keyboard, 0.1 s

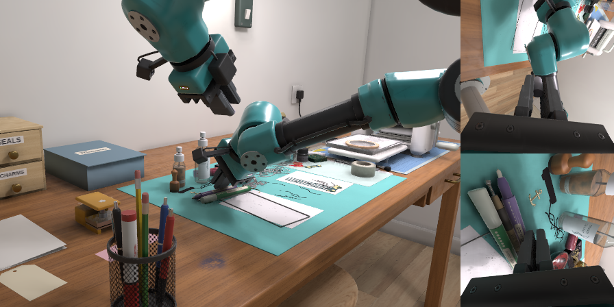R -12 294 906, -41 78 47, -52 -63 58, 3. L -7 82 667, 45 72 53, 40 -69 60, 14. Camera 322, 1 24 97, 100 -3 0

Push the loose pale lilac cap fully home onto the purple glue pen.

R> d1 r3 s2 k1 z5 L> x5
